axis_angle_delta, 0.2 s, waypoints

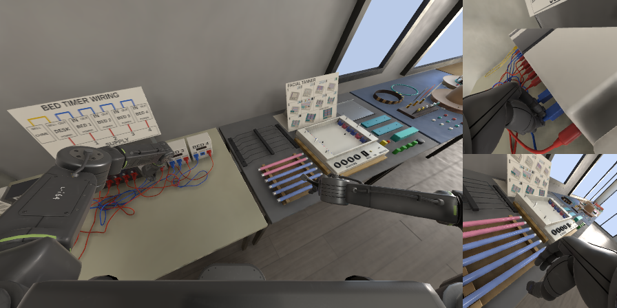R 418 -331 134, 10 10 -99, 71 -71 0, 27, tips 12 20 104, 17 59 105, 4 59 105, -11 59 103, -23 61 92. L 542 388 41, 12 5 -99, 36 -93 0, 0, tips 7 -39 103, 19 -44 106, 2 -44 107, -10 -38 102, -23 -39 92. Base. Head 0 50. Camera 126 -1 703, 64 0 -77, 0 -100 0

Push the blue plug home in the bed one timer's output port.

right position: 0.1 0.0 0.0; rotation: -0.61 0.79 -0.06 0.1; gripper: 2.7; thumb: 0.0 -0.1 0.0; index: 0.0 0.0 0.0; middle: 0.0 0.0 0.0; ring: 0.0 0.0 0.0; little: 0.0 0.0 0.0
left position: 0.7 0.1 0.2; rotation: 0.06 -0.93 -0.37 0.5; thumb: 0.8 -1.8 -0.8; index: -0.3 1.5 -0.6; middle: 0.2 0.9 -0.5; ring: 0.0 0.0 0.0; little: 0.0 -0.1 0.0
base: 0.0 0.0 0.0
